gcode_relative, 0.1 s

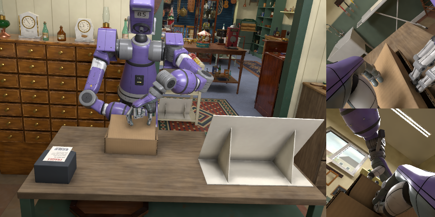R 482 21 94, 98 1 -21, 21 0 98, 0, tips 15 41 124, 23 48 124, 6 50 125, -10 41 61. L 556 18 126, 13 1 -99, -10 99 -1, 60, tips 15 -10 124, 23 -86 126, 7 -84 125, -10 -40 66. Base. Camera 1776 22 630, -94 7 -33, 5 100 7

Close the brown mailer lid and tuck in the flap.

T2 G91 G1 X-1.5 Y0.0 Z0.0 A0.0 B0.0 C0.0 S59.6
